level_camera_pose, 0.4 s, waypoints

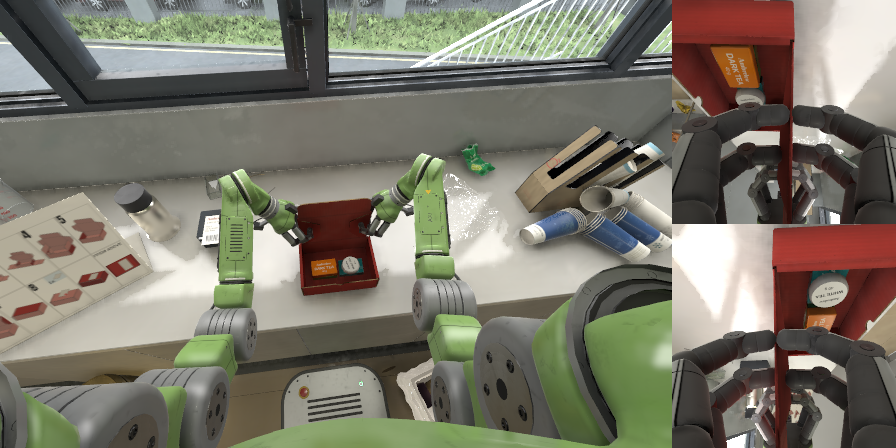R 79 663 433, -55 83 -7, 11 0 -99, 0, tips 18 -13 128, 18 3 128, -18 8 125, -18 -13 127. L -83 663 413, 56 83 6, -11 0 99, 0, tips 18 12 128, 18 -4 129, -18 -8 125, -18 12 128. Base. Head -7 56. Camera 812, 0 83 56, 100 0 0
R520666358445583493511500401000t500500500i500500500m500500500r500500500 L479666353556583506489500599000t500500500i500500500m500500500r500500500 B500500500 E500500

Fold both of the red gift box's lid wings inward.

R520666359445583493511499401000t500513491i500477479m500492497r500519487 L479666354556583506489500599000t500492495i500519484m500510494r500486491
